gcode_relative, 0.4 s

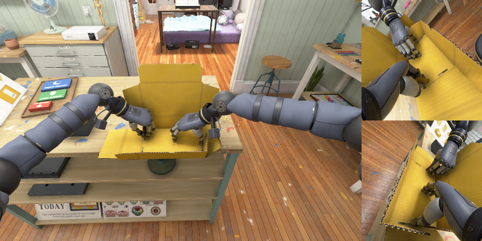R 559 -38 17, 8 -1 -100, 24 97 1, 82, tips 14 -1 124, 21 97 125, 3 96 125, -13 97 122, -28 98 106. L 591 131 20, 13 -1 -99, 0 100 -1, 0, tips 17 -41 123, 21 -53 125, 4 -52 123, -12 -51 121, -24 -50 109. Base. Head -1 42. Camera 126 -3 505, 75 -1 -66, -2 -100 0

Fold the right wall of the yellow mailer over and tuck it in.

T1 G91 G1 X0.0 Y0.0 Z0.0 A0.0 B0.0 C0.0 S82.2
T1 M100 (thumb) 2.0 -2.7 -0.3
T1 M100 (index) -0.1 0.5 -0.2
T1 M100 (middle) 0.6 1.5 -0.8
T2 G91 G1 X-0.4 Y0.7 Z-2.4 A0.3 B-0.3 C0.1 S0.0
